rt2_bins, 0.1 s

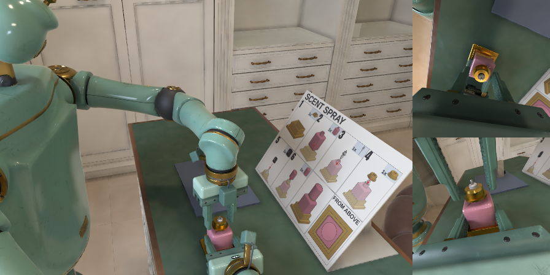R 492 -64 41, -25 94 -21, 97 26 0, 50. L 490 -59 97, -1 0 -100, 92 40 0, 47. Base. Camera 448 -647 639, 2 87 -49, 100 -2 -1

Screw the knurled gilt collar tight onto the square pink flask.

0 128 128 128 128 128 128 164 128 128 128 128 128 129 146 128 128 128
